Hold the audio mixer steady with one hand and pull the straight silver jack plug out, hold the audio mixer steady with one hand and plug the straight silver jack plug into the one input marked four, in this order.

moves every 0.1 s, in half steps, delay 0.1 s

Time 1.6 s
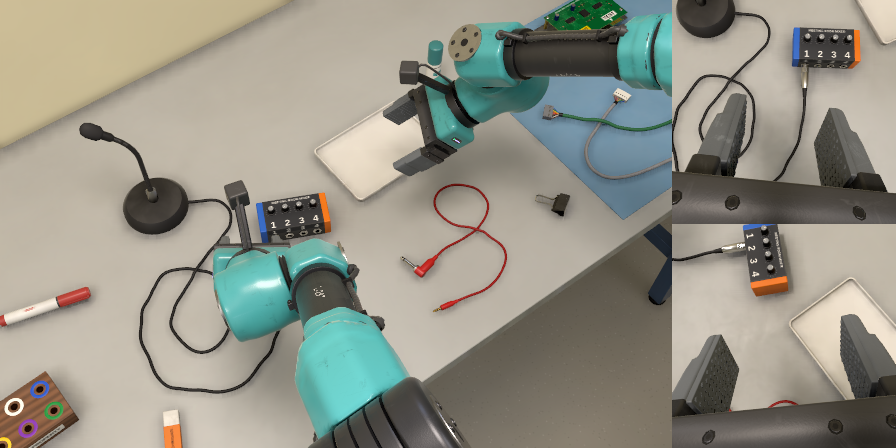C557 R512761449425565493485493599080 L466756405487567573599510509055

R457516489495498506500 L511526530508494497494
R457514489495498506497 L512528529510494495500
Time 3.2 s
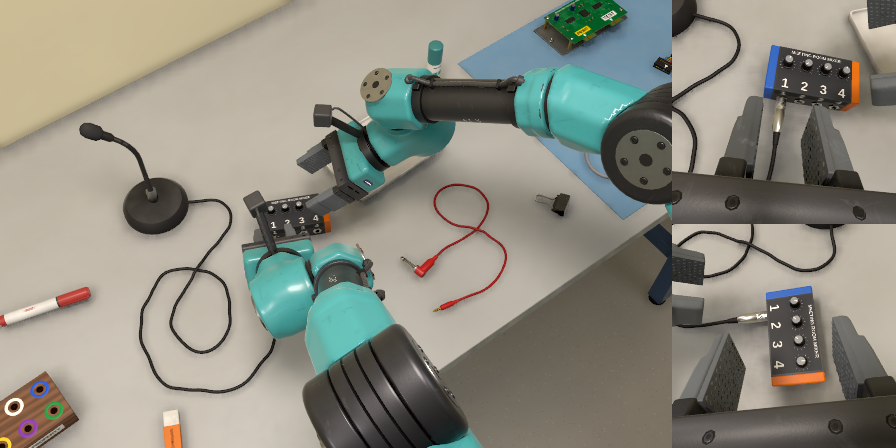C557 R478777440420558485481500598069 L471780422485557580598500518031

R457568495 L499576510
R481552497 L499558502
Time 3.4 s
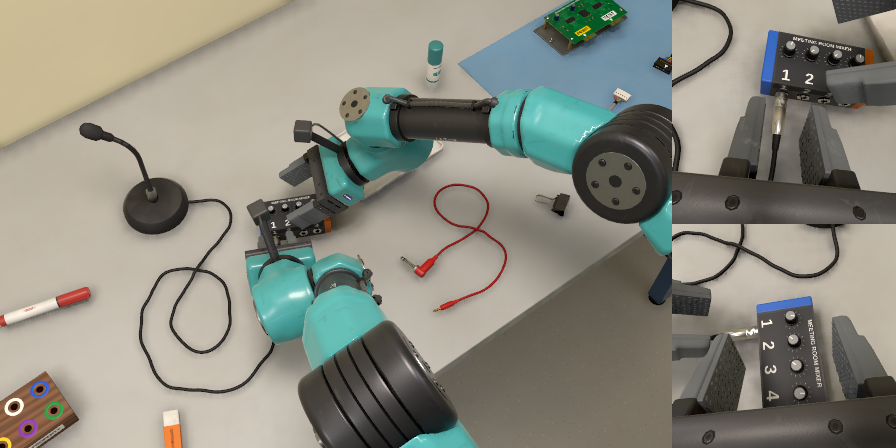C557 R473785439420558485482500598069 L471789423486558580598500517029

R494530500 L500532500
L500510500
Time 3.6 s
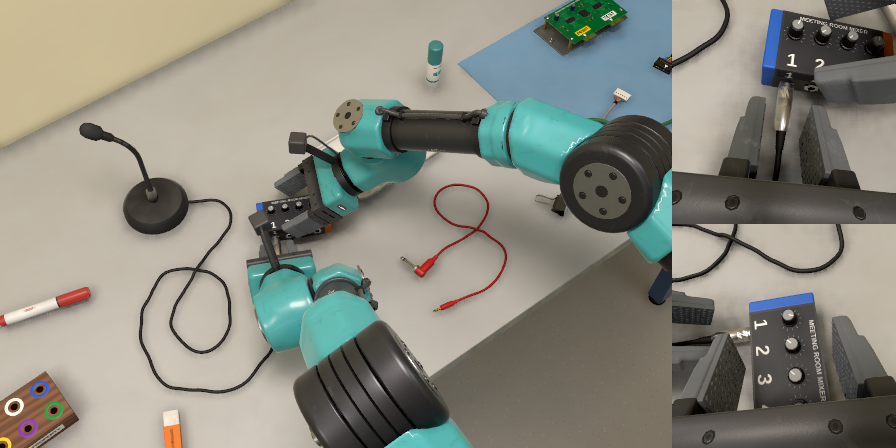C557 R472789439420557485482500598069 L471793423486558580598500517029

L500500500
hold
R500500500500500500460 L499500502500500500497
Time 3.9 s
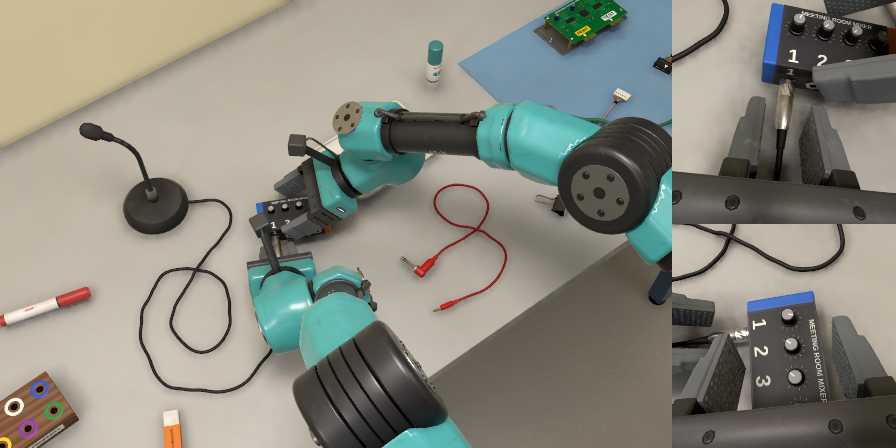C557 R472789439419557485482500598069 L471793423486558581598500517029

R500502500500502500460 L500502506
R500504500500502500460 L499504510503500500491
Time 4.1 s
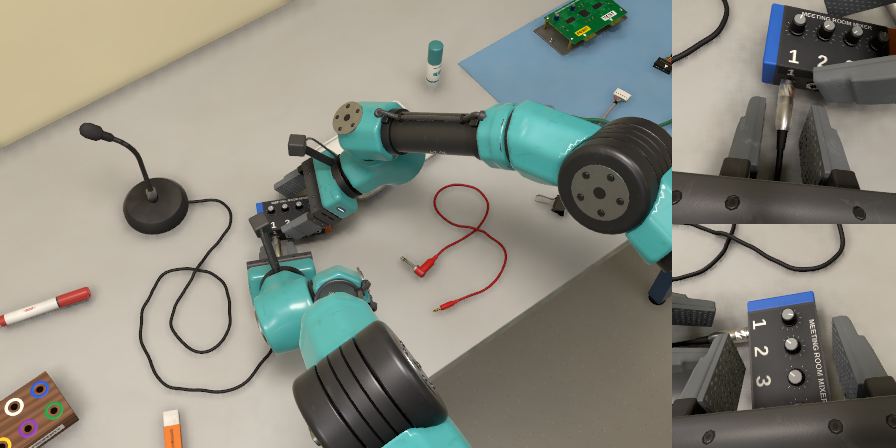C557 R472789439419557485482500598069 L470793424486558581598500517026

L498504511
L498504511500500500500
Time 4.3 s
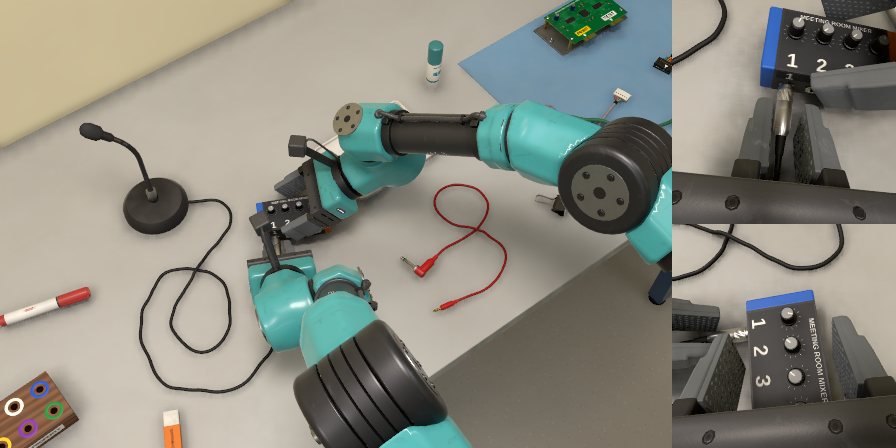C557 R472789439419557486483500599069 L470794425486557581598500517020

hold
R500500500500500500460
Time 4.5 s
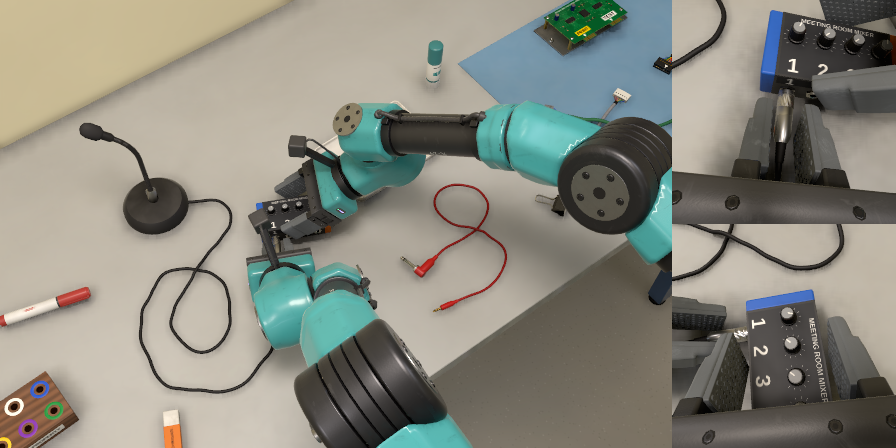C557 R472789439419557486483500599058 L470794426486557581599500517020

R500500500500500500460
R500500500500500500490 L500500500500500500480
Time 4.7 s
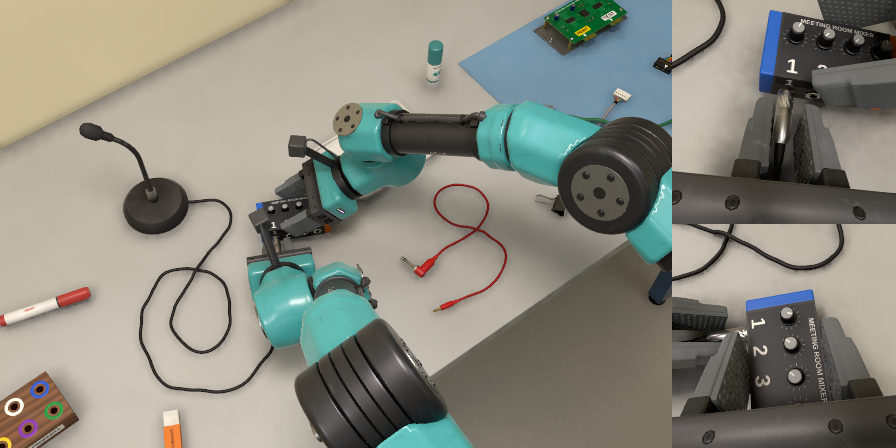C557 R472789439419557486483500599055 L470794426486557581599500517020

R500500500500500500490
R500500500500500500490
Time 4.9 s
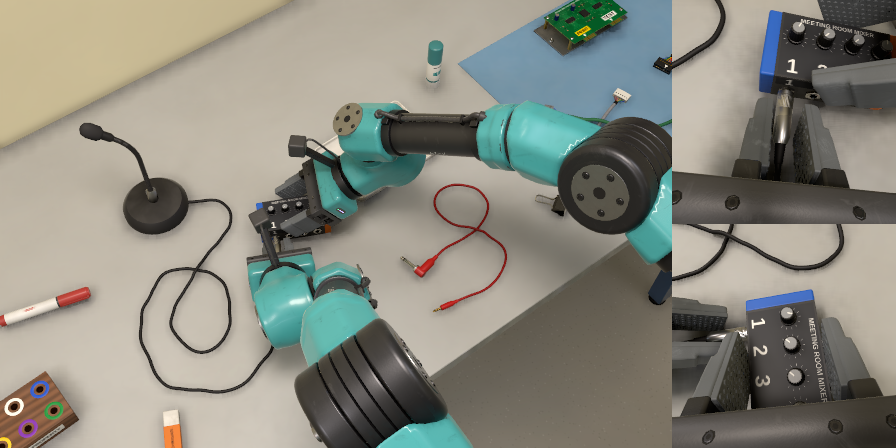C557 R472789439419557486483500599055 L470794426486557581598500517012

hold
hold
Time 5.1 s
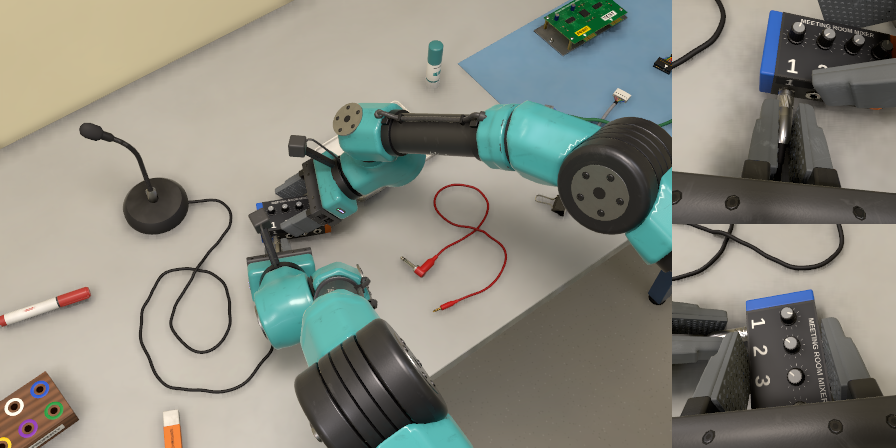C557 R472789439419557486483500598055 L470794426486557581598500517012

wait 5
R500500506503502500500 L501500496
R501500511504504501500 L501500490
L502500486
L503500479
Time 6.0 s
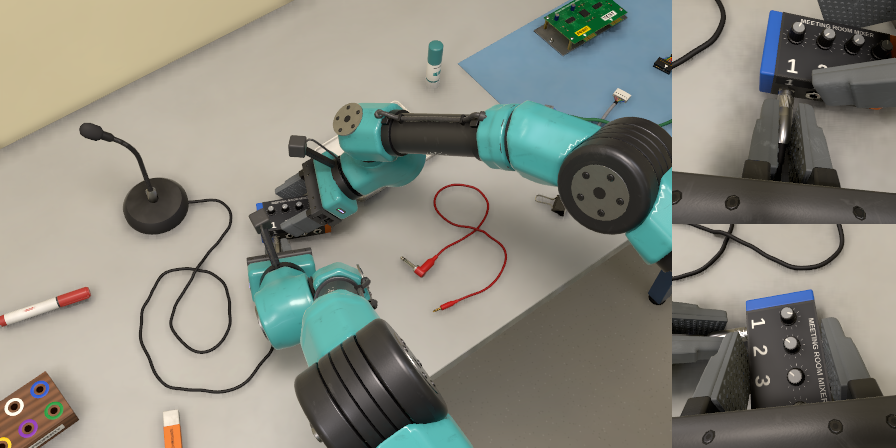C557 R472789439419557486483500599055 L470794426486557581599500517012

R500500506503502500500 L504500471
R500500503 L505500464
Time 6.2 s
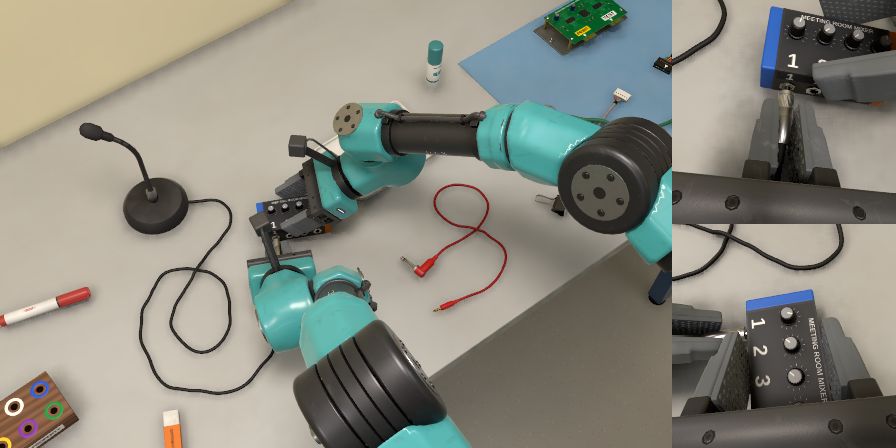C557 R472789439419557486483500598055 L471794424486556581599500517012

R499500502500502500500 L506500460
R500500500500500500500 L508500467
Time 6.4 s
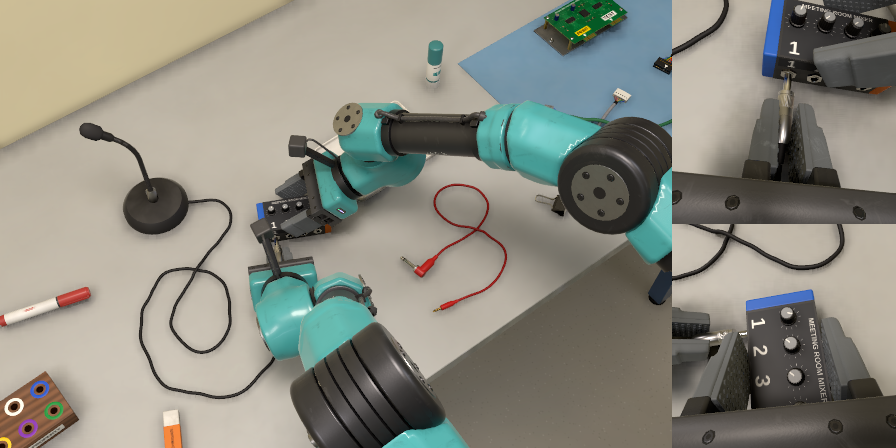C557 R472789440419557486483500599055 L471794420486557581599500517012

L519502482
L534500495
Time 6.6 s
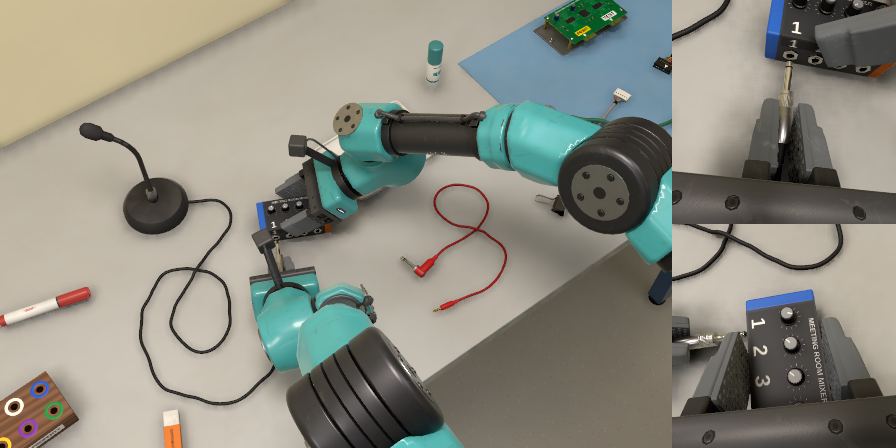C557 R472789440419557486483500599055 L472794417486557581598500517012

L556500506
L569500515
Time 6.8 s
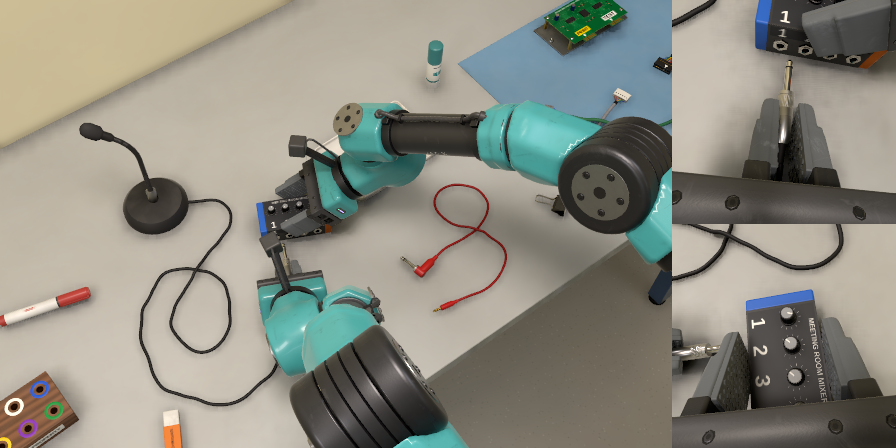C557 R472789440419557486483500599055 L477794417486557581598500517012

L558500519
L537500516
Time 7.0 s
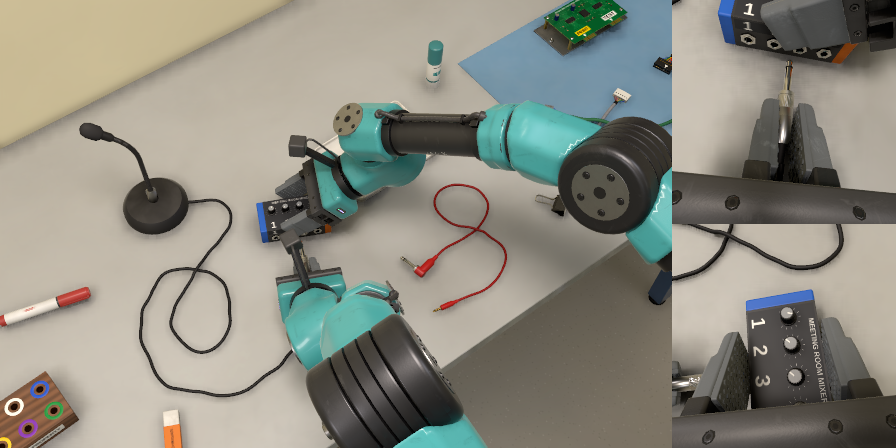C557 R472789440419557486483500599055 L485794419486557581598500517012

L516500509
hold
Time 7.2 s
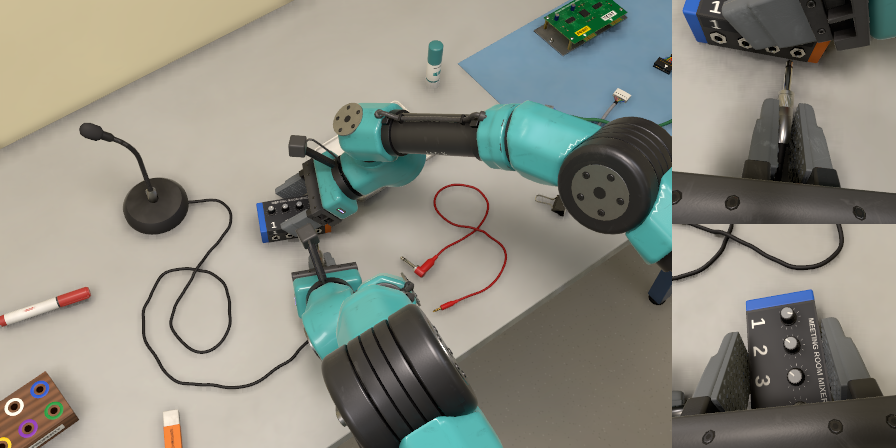C557 R472789439419557486483500599055 L488794420486557581598500517012

hold
hold
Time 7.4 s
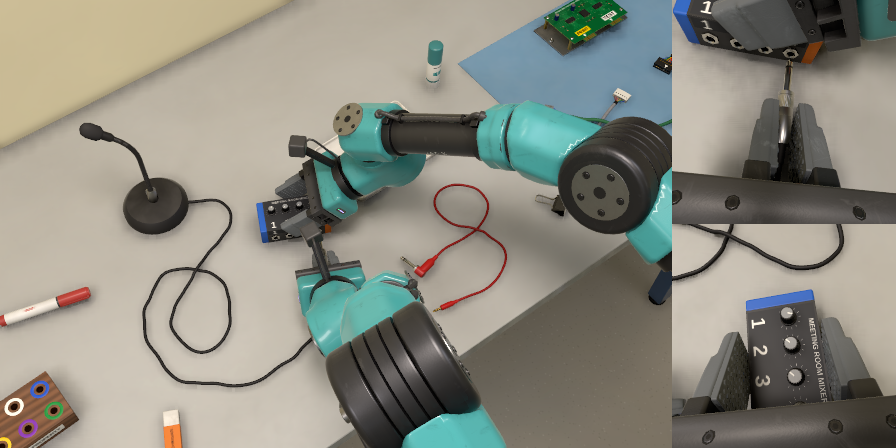C557 R472789439419557486483500599055 L488794420486557581598500517012

L498500506
L498500511
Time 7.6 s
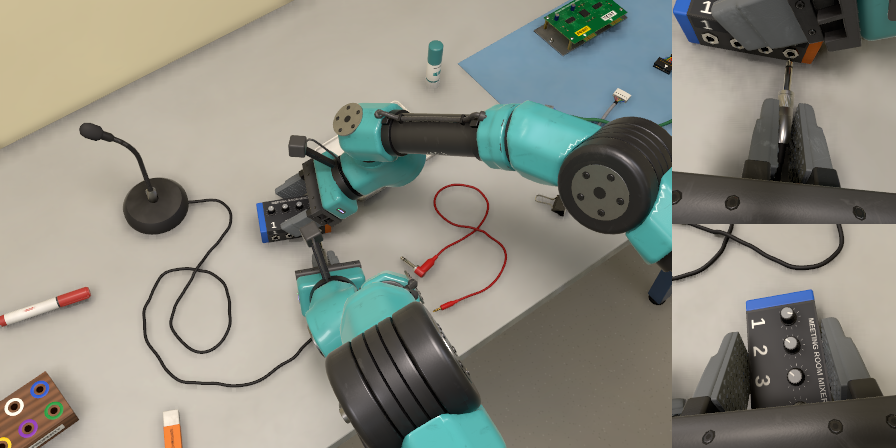C557 R472789439419557486483500599055 L488794420486557581599500517012

R498500499 L497500519
R500500497 L495500524
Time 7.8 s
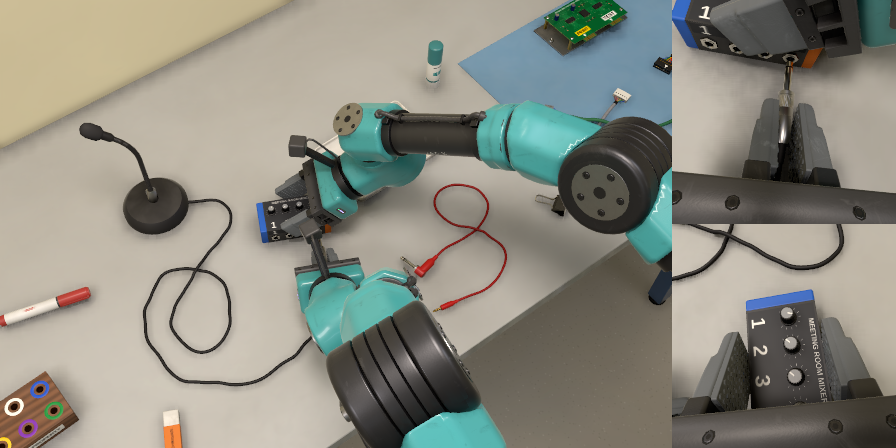C557 R472789439419557486483500599055 L488794423486557581599500517012

R498500493497502500500 L496500526
R498500490496502499500 L496500526
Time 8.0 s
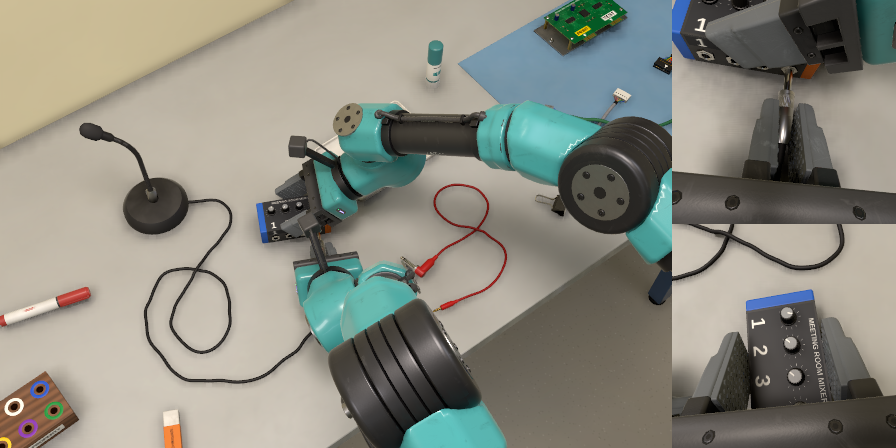C557 R472789439419557486483500599055 L487794425486557581599500517012

R498500490496502499500 L496500529
L496498529
